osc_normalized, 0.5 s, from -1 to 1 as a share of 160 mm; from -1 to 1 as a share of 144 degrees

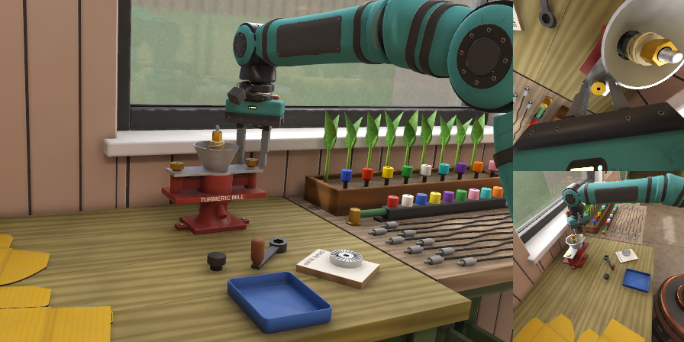R 864 170 134, -1 0 -100, 53 85 0, 35. Camera -184 552 372, 91 -34 -23, -34 -94 7

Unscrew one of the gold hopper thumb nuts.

[0.001, -0.001, 0.005, 0.000, -0.001, -0.417, 0.36]
